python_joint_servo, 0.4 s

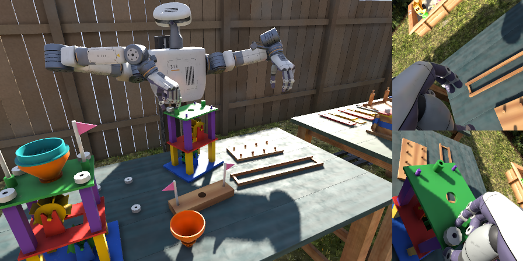R joints 126 65 -112 127 105 -54 6, 431 -166 273, 0 0 -100, 58 81 0, 22, tips 15 21 124, 15 73 125, 7 43 74, -10 40 66, -21 39 59. L joints 123 77 -102 124 80 -77 48, 479 320 303, 0 0 -100, -100 0 0, 60, tips 15 -9 124, 24 -84 125, 6 -84 125, -10 -40 66, -22 -40 59. Torso joints 591. Base. Camera 1243 -389 529, -85 34 -40, 39 92 -4
right.servo_j([2.200, 1.131, -1.947, 2.220, 1.827, -0.940, 0.113])
right.gripper.move(0.022)
right.move_thumb(0.015, 0.021, 0.124)
right.move_index(0.015, 0.073, 0.125)
right.move_middle(0.007, 0.043, 0.074)
right.move_ring(-0.010, 0.040, 0.066)
right.move_little(-0.021, 0.039, 0.059)
left.servo_j([2.155, 1.345, -1.784, 2.157, 1.404, -1.352, 0.835])
left.gripper.move(0.060)
left.move_thumb(0.015, -0.009, 0.124)
left.move_index(0.024, -0.084, 0.125)
left.move_middle(0.006, -0.084, 0.125)
left.move_ring(-0.010, -0.040, 0.066)
left.move_little(-0.022, -0.040, 0.059)
torso.move(0.591)
base.move(0.000, 0.000, 0.000)

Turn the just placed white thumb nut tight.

right.servo_j([1.812, 1.001, -1.572, 1.903, 2.268, -1.326, -0.942])
right.move_middle(0.006, 0.044, 0.074)
left.servo_j([2.156, 1.346, -1.783, 2.155, 1.407, -1.354, 0.833])
left.move_index(0.024, -0.085, 0.125)
left.move_middle(0.006, -0.085, 0.125)
left.move_ring(-0.010, -0.040, 0.065)
left.move_little(-0.021, -0.040, 0.059)
torso.move(0.590)
